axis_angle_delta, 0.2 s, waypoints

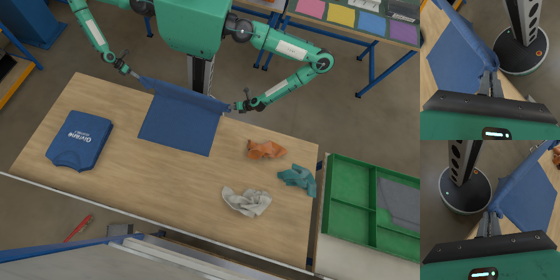R 191 -341 927, -10 69 -72, 55 64 54, 4. L 219 302 931, -10 -69 -72, -54 64 -54, 4. Base. Camera 963 287 2123, -38 -4 -93, -28 96 8

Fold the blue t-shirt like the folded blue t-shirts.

right position: 2.5 -0.1 -2.9; rotation: -0.57 -0.74 0.35 3.7; gripper: 0.5
left position: 2.7 0.1 -2.8; rotation: 0.54 -0.80 -0.27 3.7; gripper: 0.0
base: 0.0 0.0 0.0
